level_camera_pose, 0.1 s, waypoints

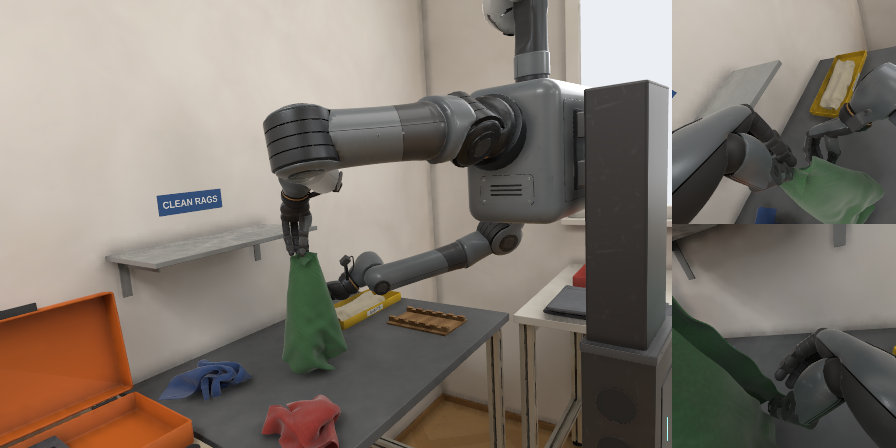R -113 401 1163, -53 67 -53, -71 0 71, 22, tips 17 28 124, 25 66 124, 6 66 125, -14 67 121. L -96 201 1094, 0 100 0, 26 0 -97, 0, tips 13 -40 124, 24 -51 125, 6 -53 125, -13 -47 121. Base. Camera 502, -1 13 99, 100 8 0
R472600541447567447429500571022t500500500i500500500m500500500r500500500 L476550524500600500526500403000t500500500i500500500m500500500r500500500 B500500500

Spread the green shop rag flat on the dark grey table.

R471600540447567447429500571022t500500501 L476550524500600500526500404000t509467484i498519491m500510495r500499500
